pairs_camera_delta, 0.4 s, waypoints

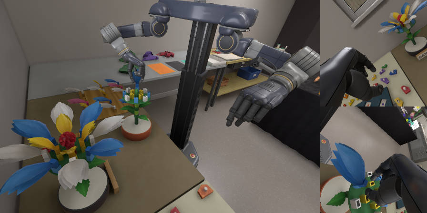R -116 -130 773, -6 94 33, 99 2 11, 9, tips 15 30 124, 16 64 125, 6 42 71, -10 41 64, -22 39 57. L 208 43 430, -38 84 38, 78 8 62, 19, tips 15 -23 125, 15 -71 126, 7 -44 74, -10 -40 66, -21 -39 59. Base. Camera 625, 9 -82 -57

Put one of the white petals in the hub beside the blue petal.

R: position x=+1 y=-5 z=-3 grip=+2 thumb thumb_x=+0 thumb_y=-2 thumb_z=+0 index index_x=-1 index_y=+1 index_z=+0 middle middle_x=+0 middle_y=+1 middle_z=+2 ring ring_x=+0 ring_y=+0 ring_z=+3 little little_x=+0 little_y=+0 little_z=+2 | L: position x=+0 y=+0 z=+0 grip=+1 thumb thumb_x=+0 thumb_y=+0 thumb_z=+0 index index_x=+0 index_y=+0 index_z=+0 middle middle_x=+0 middle_y=+0 middle_z=+0 ring ring_x=+0 ring_y=-1 ring_z=+0 little little_x=+0 little_y=+0 little_z=+0 | base forward=+0 left=+0 turn_left=+0.0
